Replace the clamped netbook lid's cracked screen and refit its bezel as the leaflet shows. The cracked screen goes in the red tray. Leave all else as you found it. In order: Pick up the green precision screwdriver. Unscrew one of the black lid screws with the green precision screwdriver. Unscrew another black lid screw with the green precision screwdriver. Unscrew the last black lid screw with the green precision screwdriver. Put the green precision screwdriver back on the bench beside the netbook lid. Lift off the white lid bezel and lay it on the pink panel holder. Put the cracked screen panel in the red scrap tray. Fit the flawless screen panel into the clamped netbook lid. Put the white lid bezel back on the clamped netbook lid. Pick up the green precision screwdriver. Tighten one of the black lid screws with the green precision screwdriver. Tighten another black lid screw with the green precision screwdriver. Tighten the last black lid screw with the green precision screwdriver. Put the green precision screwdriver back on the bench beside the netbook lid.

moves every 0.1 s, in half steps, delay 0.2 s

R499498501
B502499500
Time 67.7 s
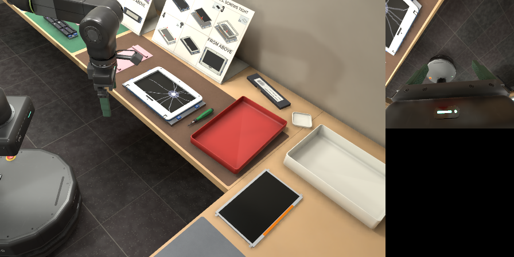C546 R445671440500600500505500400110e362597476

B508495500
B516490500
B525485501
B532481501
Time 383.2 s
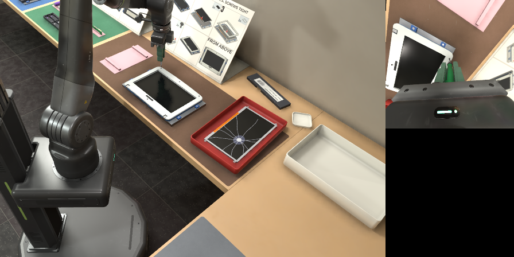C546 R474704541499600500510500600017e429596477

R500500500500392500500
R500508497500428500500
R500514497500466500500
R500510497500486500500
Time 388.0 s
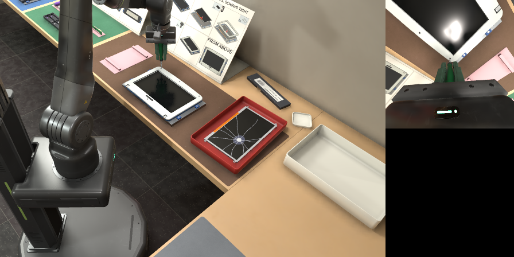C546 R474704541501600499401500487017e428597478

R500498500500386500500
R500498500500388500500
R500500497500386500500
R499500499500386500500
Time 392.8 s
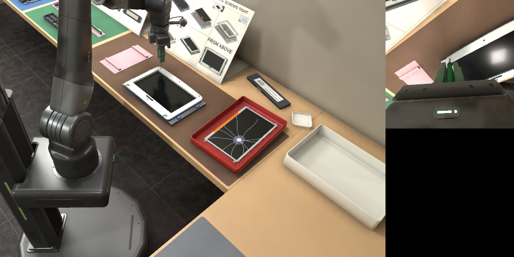C546 R474705541502600501512500401017e428596477

R500510500501620501500
R500510500501618501500
R500510500501618501500
R500510500501618499500
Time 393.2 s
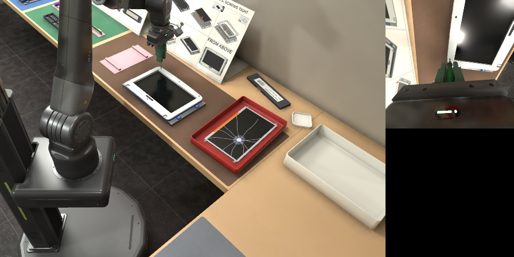C546 R474705541501600499430500429017e428597478

R500510500501618499500
R500510500503612500500
R500510500501570501500
hold
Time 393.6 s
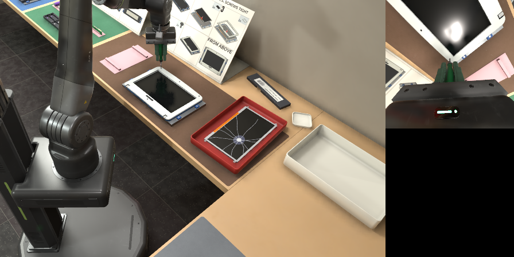C546 R474705541500600499400500508017e429597478

R500510500501506499500
hold
hold
hold
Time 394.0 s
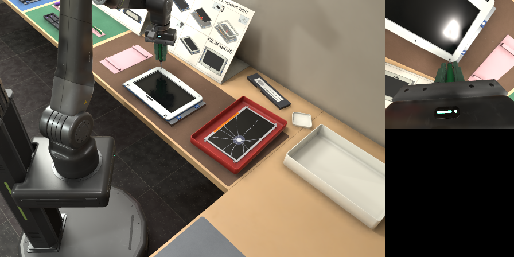C546 R474705541501600499402501519017e428597478

R501502499501496501500
R501496499501482501500
R500494500500444500500
R499494499500406500500
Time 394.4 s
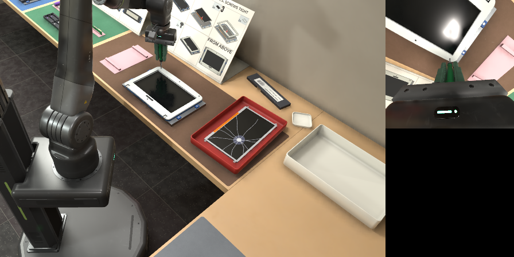C546 R474705541500600499401500512017e428597477

R500498497500390500500
R500498497500388500500
R500498500500388500500
R500498500500386500500
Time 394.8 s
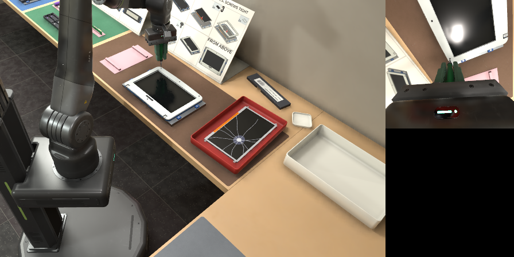C546 R474704541501600499421500438017e428596477

R500500497500386500500
R500500497501386499500
R499498499501386499500
R499498499500388500500
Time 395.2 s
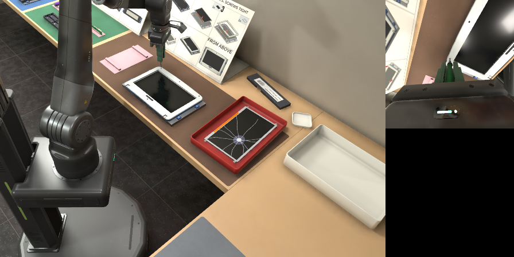C546 R474704541502600501498501400017e428596477

R499500499499388499500
R500500497499386499500
R500498497500386500500
R499498499500386500500
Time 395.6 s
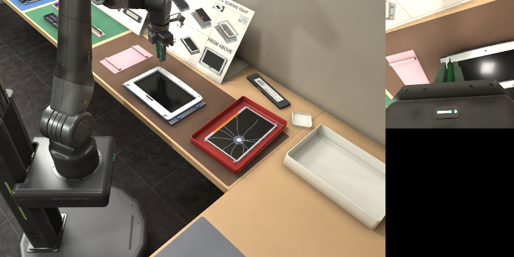C546 R474704541501600501567500426017e428596476

R499498499500386500500
R499500499500386500500
R500500497500388500500
R500498497499388499500
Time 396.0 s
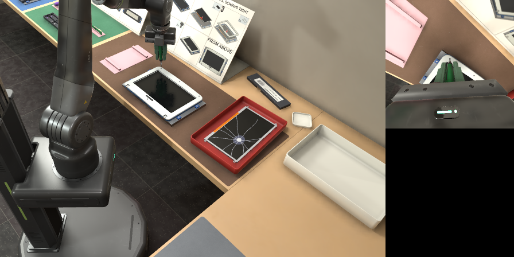C546 R474704541500600502599500516017e428596476

R499498499500386497500
R499498499501386499500
R500498497500386500500
R501498499500386500500
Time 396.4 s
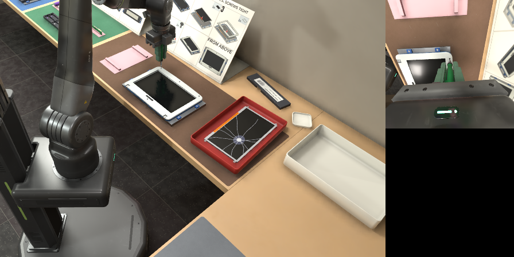C546 R474704541499600501551499586017e428596477

R500500500500386500500
R500500497500386500500
R500498497500386500500
R500500497500394500500
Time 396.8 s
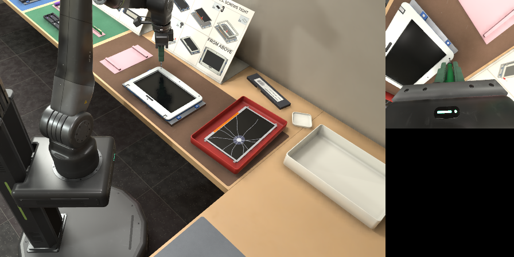C546 R474704541499600500466500594017e429597477

R499508499500428500500
R499514499500464500500
hold
hold
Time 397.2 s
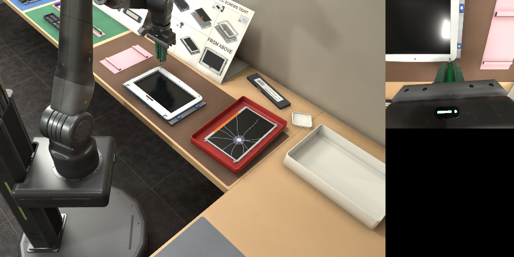C546 R474705541499600499422500563017e429597478

R500510497500500500500
hold
hold
R499510499501552501500
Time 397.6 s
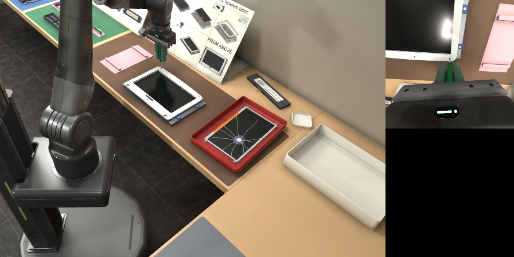C546 R474705541500600499420500560017e429597478

R499510499501602501500
R499510499501616501500
R499510499500618500500
R500510500500618503500
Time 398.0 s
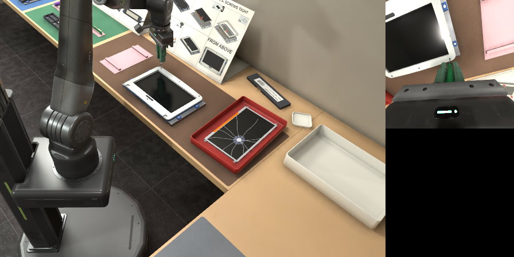C546 R474705541499600500457500590017e429597477

R500510500501618501500
R500510500501620501500
R500510500501620501500
R500510500501618501500
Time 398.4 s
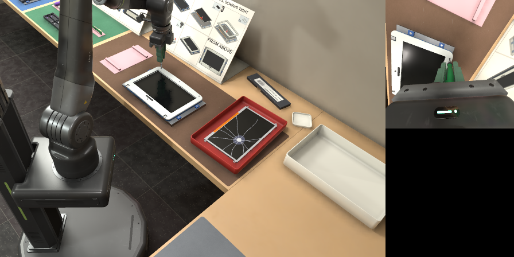C546 R474705541499600501553499585017e429596477

R499510501500618500500
R499510501500620500500
R500510500501620501500
R500510500504618502500
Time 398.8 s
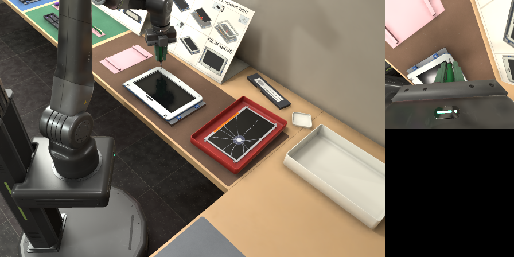C546 R474705541501600501599499511017e428596477

R500510500503618500500
R501510501501620501500
R501510501501620501500
R503510500503618500500
